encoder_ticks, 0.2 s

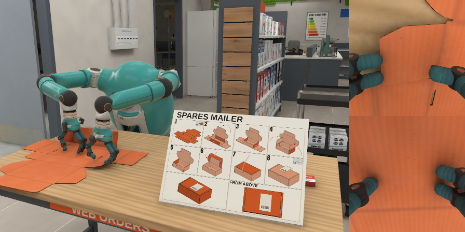R joints 113 44 -82 82 92 -82 -24, 568 -62 16, 2 0 -100, 5 100 0, 66, tips 0 -43 142, 12 40 142, -12 40 142. L joints 113 44 -85 54 -75 78 -60, 663 140 21, 0 -14 -99, -5 -99 14, 49, tips 0 32 130, 12 -33 132, -12 -33 132. Torso joints 377. Base. Camera 1725 821 501, -92 -31 -24, -32 95 -1
3330,2546,1119,2982,3095,1115,1774,66,0,-43,142,12,40,142,-12,40,142,3332,2549,1085,2663,1191,2939,1369,49,0,32,130,12,-33,132,-12,-33,132,377,0,0,2048

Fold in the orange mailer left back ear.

3313,2548,1115,2984,3089,1137,1769,67,0,-41,143,12,45,144,-12,41,142,3350,2542,1091,2658,1198,2955,1375,34,0,32,130,12,-28,130,-12,-27,131,376,0,0,2048
